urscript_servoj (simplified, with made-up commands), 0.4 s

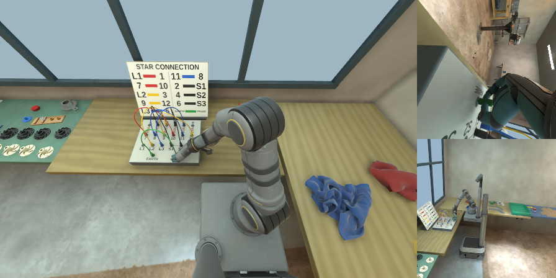R joints -29 25 0 129 -89 -55 -24, 310 318 51, 39 59 -71, -78 62 8, 2, tips 11 27 90, 16 45 93, 5 38 53. Torso joints 526. Base. Head 0 57. Camera 8 159 664, 54 0 -84, 0 -100 0
servoj([-0.5141, 0.4336, -0.0059, 2.2587, -1.5512, -0.9533, -0.4209])
rq_move(249)
set_thumb([0.011, 0.027, 0.090])
set_index([0.016, 0.045, 0.093])
set_middle([0.005, 0.038, 0.053])
set_torso([0.526])
set_base([0.000, 0.000, 0.0000])
set_head([-0.0017, 0.9995])

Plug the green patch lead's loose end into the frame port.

servoj([-0.5138, 0.4704, -0.0031, 2.2383, -1.5394, -0.9487, -0.4368])
rq_move(255)
set_thumb([0.017, 0.047, 0.079])
set_index([0.021, 0.025, 0.076])
set_head([-0.0035, 0.9992])
